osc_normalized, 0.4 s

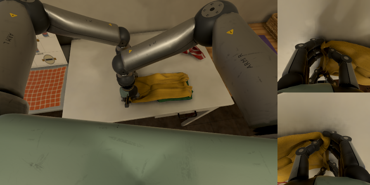R 388 81 838, 2 -3 -100, -12 99 -3, 3, tips 0 -8 142, 23 6 144, 0 12 145, -23 8 145. L 514 103 838, -3 -6 -100, 14 -99 5, 2, tips 0 9 143, 23 -7 144, 0 -11 145, -23 -7 144. Base. Head 6 64. Camera 115 7 1496, 43 4 -90, 10 -100 0

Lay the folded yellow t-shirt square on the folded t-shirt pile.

[0.000, -0.008, 0.173, 0.059, -0.016, 0.053, 1.00, 0.000, 0.000, 0.000, 0.000, 0.000, 0.000, 0.000, 0.000, 0.000, 0.000, 0.000, 0.000, 0.007, -0.001, 0.161, 0.056, 0.030, 0.037, 1.00, 0.000, 0.000, 0.000, 0.000, 0.000, 0.000, 0.000, 0.000, 0.000, 0.000, 0.000, 0.000, 0.000, 0.000, 0.000, 0.000, 0.000]
